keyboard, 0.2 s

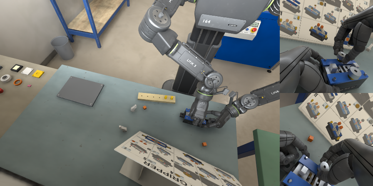R 249 615 256, 1 100 1, -32 1 -95, 15, tips 13 25 105, 20 52 105, 5 52 105, -9 36 47, -18 35 43. L 291 647 268, -81 53 26, 31 0 95, 35, tips 12 -7 104, 12 -72 105, 5 -37 52, -8 -36 47, -18 -36 43. Base. Camera 677, -1 84 54, 100 1 0

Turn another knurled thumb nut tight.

R> e24 x15 thumb 0 -1 0 index 0 1 0 L> x15 thumb 0 2 0 index 0 -1 0
